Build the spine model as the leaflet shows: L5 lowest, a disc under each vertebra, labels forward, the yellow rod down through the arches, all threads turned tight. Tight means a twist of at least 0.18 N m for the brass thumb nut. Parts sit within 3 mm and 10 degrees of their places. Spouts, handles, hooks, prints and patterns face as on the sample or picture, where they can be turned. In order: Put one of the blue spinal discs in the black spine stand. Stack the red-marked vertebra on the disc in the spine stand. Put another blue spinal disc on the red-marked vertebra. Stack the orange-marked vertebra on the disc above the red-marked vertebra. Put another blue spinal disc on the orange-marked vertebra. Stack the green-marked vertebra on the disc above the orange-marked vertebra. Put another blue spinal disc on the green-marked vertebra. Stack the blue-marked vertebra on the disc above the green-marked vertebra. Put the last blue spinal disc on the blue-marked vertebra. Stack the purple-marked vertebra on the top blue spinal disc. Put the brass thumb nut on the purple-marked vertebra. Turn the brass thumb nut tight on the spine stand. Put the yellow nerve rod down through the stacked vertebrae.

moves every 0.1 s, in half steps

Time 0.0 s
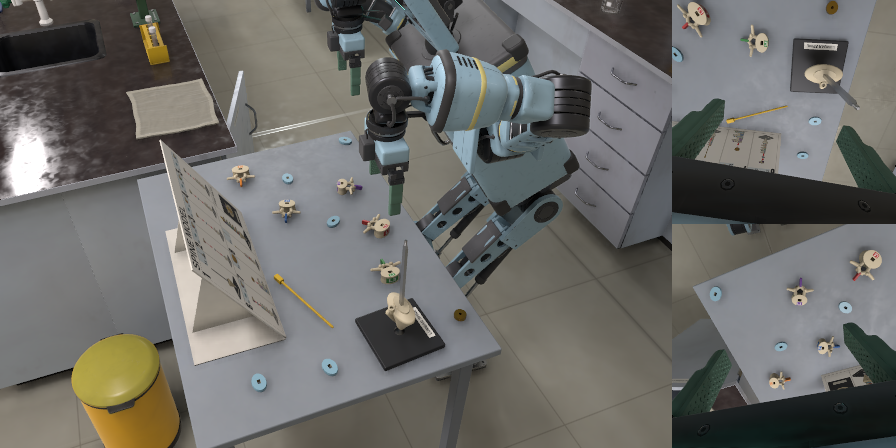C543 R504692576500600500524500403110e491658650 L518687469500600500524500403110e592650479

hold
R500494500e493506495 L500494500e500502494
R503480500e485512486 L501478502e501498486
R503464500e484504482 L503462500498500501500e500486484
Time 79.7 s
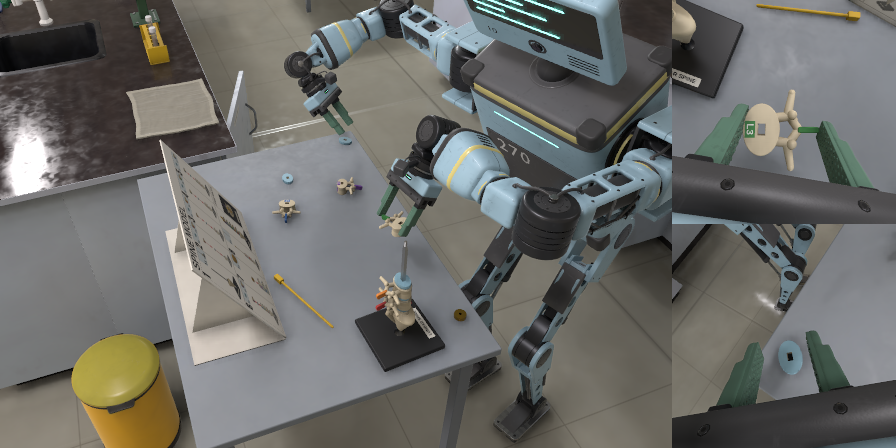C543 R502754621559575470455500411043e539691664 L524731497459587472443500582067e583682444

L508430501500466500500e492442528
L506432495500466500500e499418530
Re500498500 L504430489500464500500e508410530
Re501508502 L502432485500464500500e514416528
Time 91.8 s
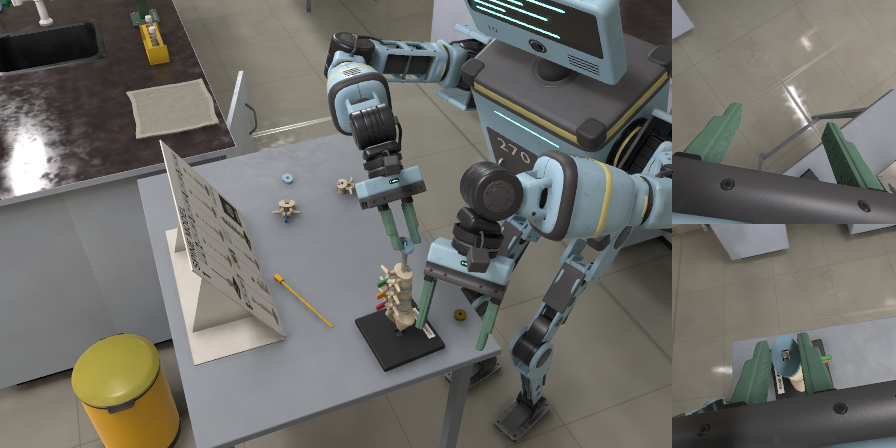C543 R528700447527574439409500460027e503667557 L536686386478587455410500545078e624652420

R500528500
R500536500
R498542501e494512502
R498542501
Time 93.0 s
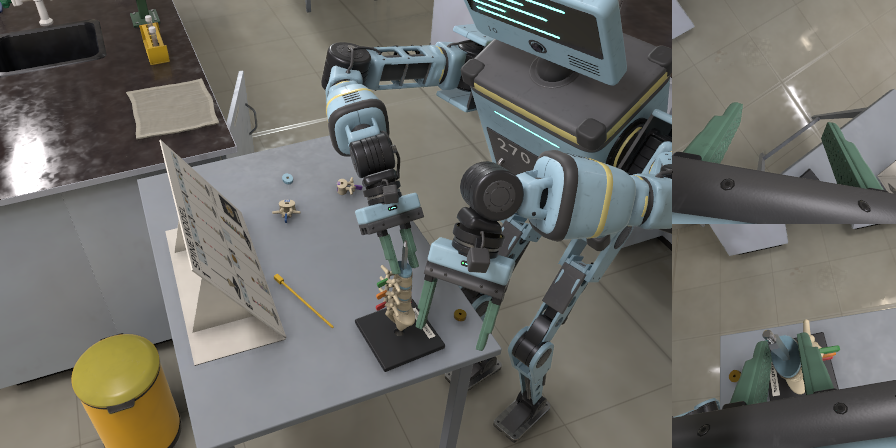C543 R528715447527574439409500460027e502673557 L536686386478587455410500545078e624652420

hold
hold
hold
R498496501
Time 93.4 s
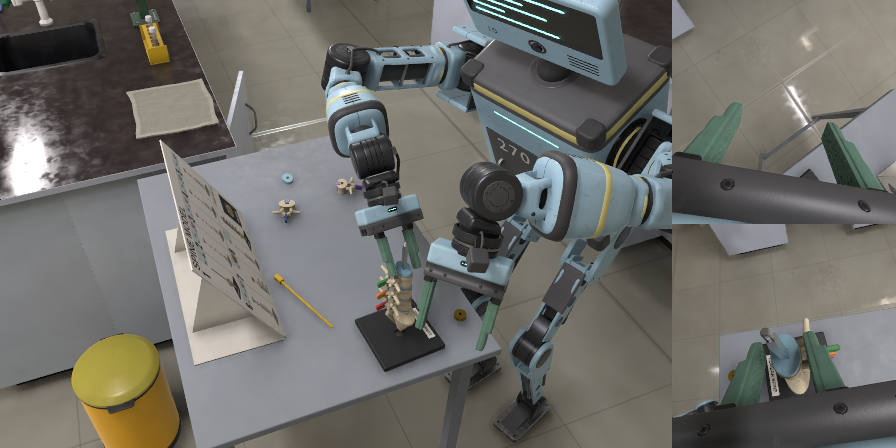C543 R528716447527574439409500460038e501673557 L536686386478587455410500545078e624652420

R493484514
R488468526
R483454539
R476452548500502500500
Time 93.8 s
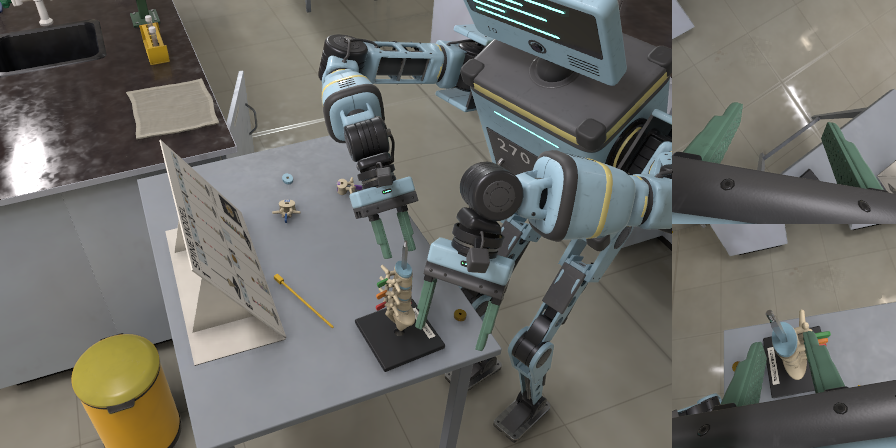C543 R525708453527574438408500460038e500671563 L536686386478587455410500545078e624652420

R462476563502504499500
R447504576502506499500
R439522580500506500500e480514584
R438532578500506500514e486516581
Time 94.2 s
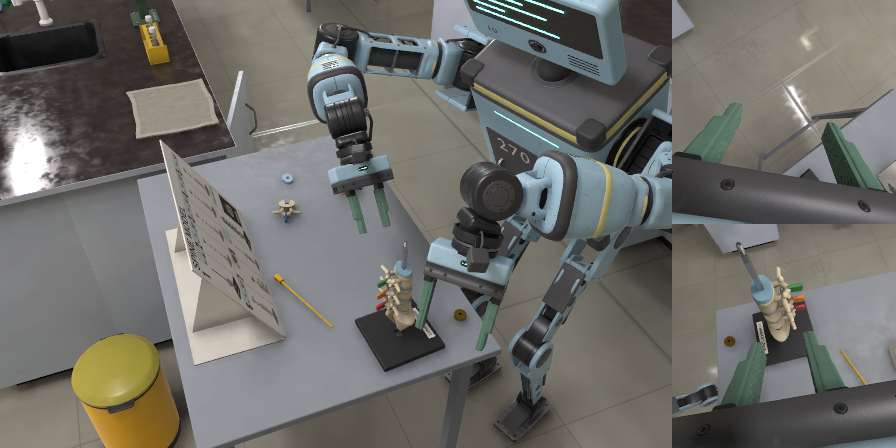C543 R513709469524574437407500464038e496671579 L536686386478587455411500545078e624652420

R440536577500506500500
R441538578502506499500
R442536577503506500500
R441536578501508502500
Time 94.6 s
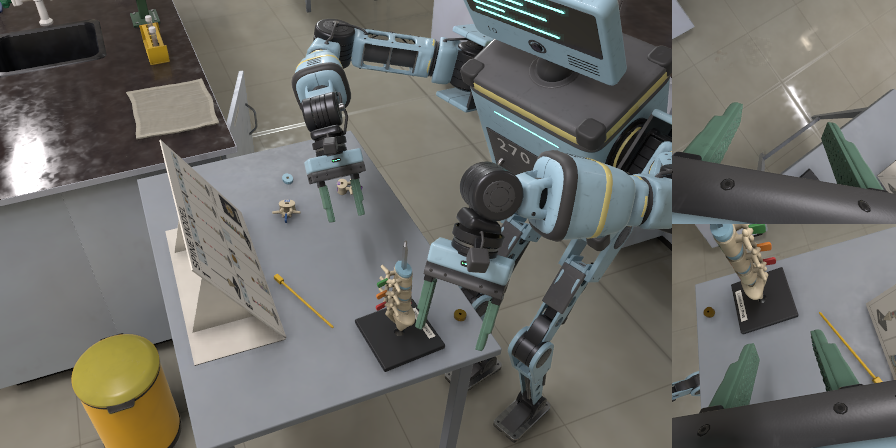C543 R500717487521575437405500469052e495677597 L536686386478587455410500545078e624652420

R442536580500508500500
R444536581500506500500e512524575
R446536581500506500500e517516571
R445536580500506500500
